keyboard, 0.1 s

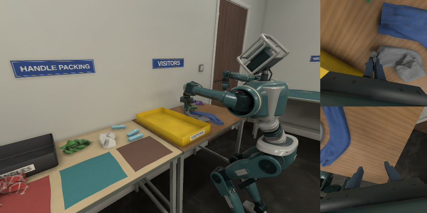R 611 335 1376, -1 100 0, 37 0 93, 61. L 232 439 1273, -1 100 1, 88 2 -48, 6. Base. Camera 1287, -1 30 95, 100 2 0

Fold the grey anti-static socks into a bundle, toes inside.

L> d7 r8 s4 i1 e1 j1 x1
